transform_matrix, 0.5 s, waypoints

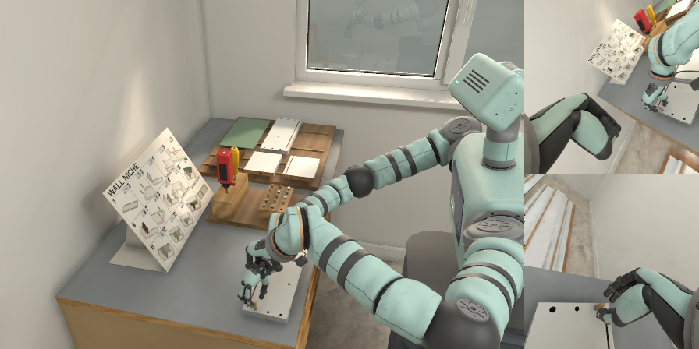R 555 181 58, -1 0 -100, 66 75 0, 20, tips 13 23 105, 20 56 106, 5 55 105. L 503 298 264, 0 0 -100, -94 34 -1, 0, tips 18 -37 68, 14 -41 105, 5 -36 62. Base. Camera 329 927 912, 22 -82 -52, -97 -25 -2
right matrix: -0.753 0.658 -0.007 0.555 0.658 0.753 0.004 0.181 0.008 -0.001 -1.000 0.058; gripper: 0.020; thumb: 0.013 0.023 0.105; index: 0.020 0.056 0.106; middle: 0.005 0.055 0.105
left matrix: -0.342 -0.940 0.005 0.503 -0.940 0.342 -0.002 0.298 0.000 -0.005 -1.000 0.264; gripper: 0.000; thumb: 0.018 -0.037 0.068; index: 0.014 -0.041 0.105; middle: 0.005 -0.036 0.062
base: 0.000 0.000 0.000

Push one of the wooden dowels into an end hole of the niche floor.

right matrix: -0.753 0.658 -0.005 0.570 0.658 0.753 0.003 0.195 0.006 0.000 -1.000 0.055; gripper: 0.021; index: 0.020 0.055 0.106; middle: 0.005 0.056 0.105
left matrix: -0.342 -0.940 0.005 0.503 -0.940 0.342 -0.001 0.298 0.000 -0.005 -1.000 0.264; thumb: 0.018 -0.038 0.068; index: 0.015 -0.041 0.105; middle: 0.005 -0.036 0.063
